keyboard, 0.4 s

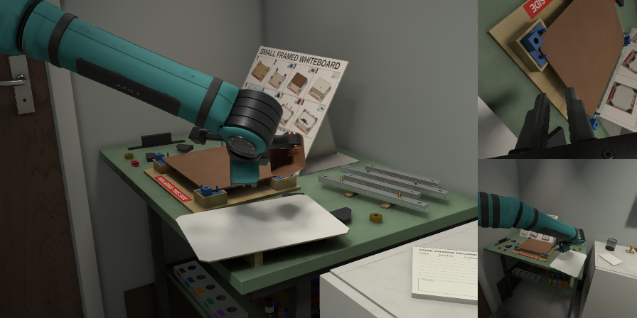R -18 375 1035, -12 66 74, -1 -75 66, 19. Base. Camera 1258, -1 32 95, 100 5 0

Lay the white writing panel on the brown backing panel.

> a25 f3 s37 k4 e16 l2
